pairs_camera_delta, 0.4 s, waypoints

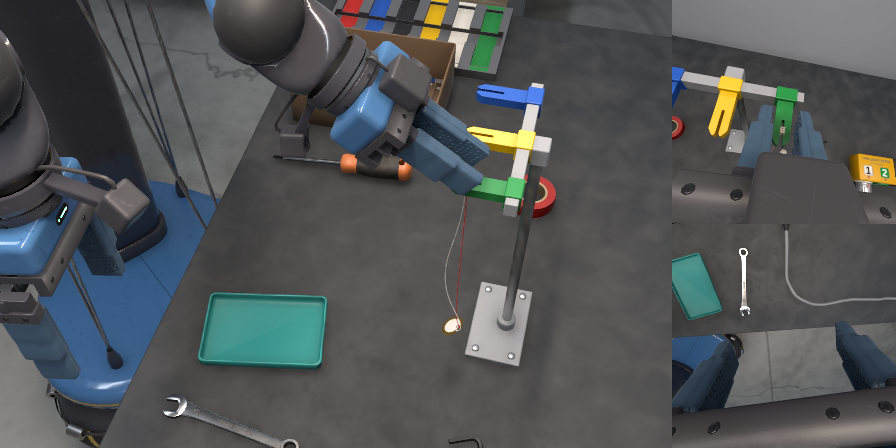R -202 69 677, 14 71 69, -15 71 -69, 94. L 116 -53 760, 80 52 28, -28 75 -59, 24. Camera 903, -5 -63 -78

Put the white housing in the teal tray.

R: position x=+0 y=+0 z=+0 | L: position x=+0 y=+0 z=+0 rotation rx=-0.1 ry=+0.1 rz=+0.1 grip=-24
